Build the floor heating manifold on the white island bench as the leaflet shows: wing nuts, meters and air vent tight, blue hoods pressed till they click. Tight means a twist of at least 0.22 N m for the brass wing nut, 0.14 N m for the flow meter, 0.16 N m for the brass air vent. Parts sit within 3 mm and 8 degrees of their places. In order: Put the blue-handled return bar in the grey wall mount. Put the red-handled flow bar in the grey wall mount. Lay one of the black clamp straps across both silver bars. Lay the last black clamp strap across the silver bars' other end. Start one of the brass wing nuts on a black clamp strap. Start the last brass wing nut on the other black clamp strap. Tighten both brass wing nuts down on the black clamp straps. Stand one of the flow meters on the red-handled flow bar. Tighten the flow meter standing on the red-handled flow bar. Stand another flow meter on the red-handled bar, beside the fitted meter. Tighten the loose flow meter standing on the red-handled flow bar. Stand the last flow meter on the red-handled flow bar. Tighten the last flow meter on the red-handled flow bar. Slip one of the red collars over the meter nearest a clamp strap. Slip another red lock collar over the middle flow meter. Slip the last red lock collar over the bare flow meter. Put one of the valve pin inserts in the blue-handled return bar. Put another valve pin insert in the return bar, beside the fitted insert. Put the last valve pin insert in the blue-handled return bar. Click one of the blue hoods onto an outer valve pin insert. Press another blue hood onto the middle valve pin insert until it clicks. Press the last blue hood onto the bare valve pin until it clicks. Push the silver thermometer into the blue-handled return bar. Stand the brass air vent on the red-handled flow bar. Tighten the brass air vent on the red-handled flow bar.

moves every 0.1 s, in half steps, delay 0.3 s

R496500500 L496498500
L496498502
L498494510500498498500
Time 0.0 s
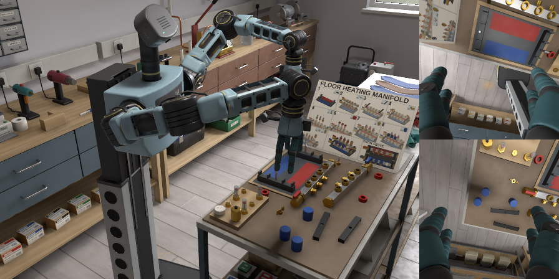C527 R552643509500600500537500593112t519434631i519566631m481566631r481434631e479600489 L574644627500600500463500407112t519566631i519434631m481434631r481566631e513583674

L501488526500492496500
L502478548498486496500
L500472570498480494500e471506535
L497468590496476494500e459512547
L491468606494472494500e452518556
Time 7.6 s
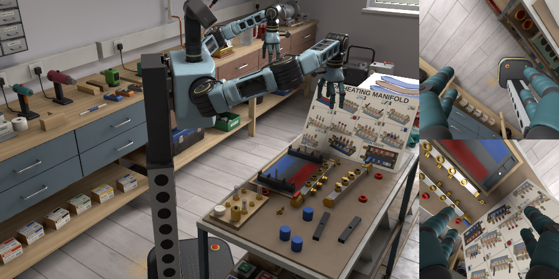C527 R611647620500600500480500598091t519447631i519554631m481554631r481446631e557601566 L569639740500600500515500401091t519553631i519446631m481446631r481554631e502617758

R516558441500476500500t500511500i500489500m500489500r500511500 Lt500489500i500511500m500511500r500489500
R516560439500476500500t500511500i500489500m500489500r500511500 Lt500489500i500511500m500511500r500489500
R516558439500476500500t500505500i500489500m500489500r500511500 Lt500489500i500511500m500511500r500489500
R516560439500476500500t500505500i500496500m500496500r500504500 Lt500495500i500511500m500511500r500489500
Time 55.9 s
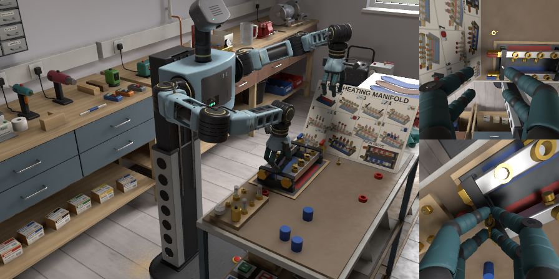C527 R555692577498600503595501531000t519495630i519508630m481506630r481493630e498625528 L614639630500600500441500420041t519528631i519472631m481472631r481528631e592611698

R498500502502658500500
R498500502502660500500
R498500502502660500500
R498500502502660498500e502496502
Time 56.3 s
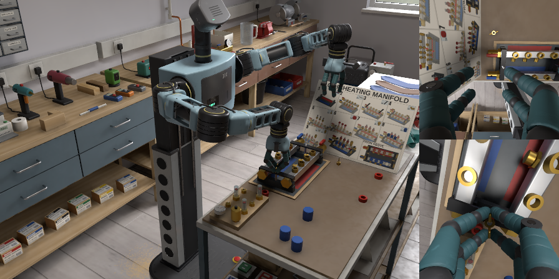C527 R556692577501600502589500453000t519495630i519508630m481507630r481493630e497625527 L614639630500600500441500420041t519528631i519472631m481472631r481528631e592612698

R498500502500658498500
R498500500500658498500
R498500500500658498500i500461469m500464472r500535472
R498500500500660498500
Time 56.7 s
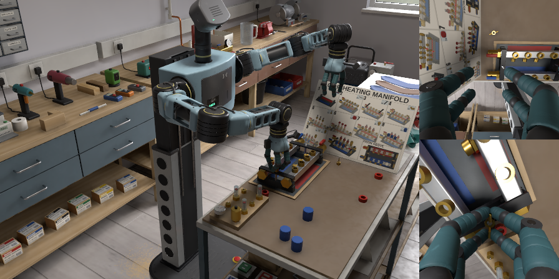C527 R556692577503600501521501402000t519495630i519508630m481507630r481493630e497624527 L614639630500600500441500420041t519528631i519472631m481472631r481528631e592612698

R498500500500660498500
R498500500500660498500
R498500500500658498500e510502508
R498500500498658500500
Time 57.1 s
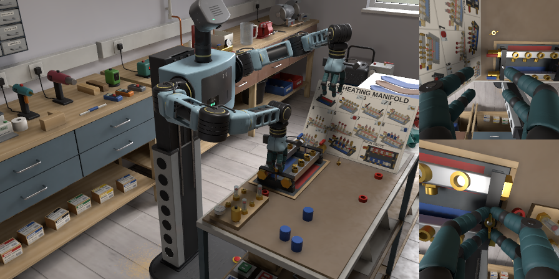C527 R556692577503600499439501421000t519495630i519508630m481507630r481493630e498625528 L614639630500600500441500420041t519528631i519472631m481472631r481528631e592612698

R498500500498658500500
R498500500498660500500
R498500500500660500500e506500504 Le500500496
R498500500500660500500
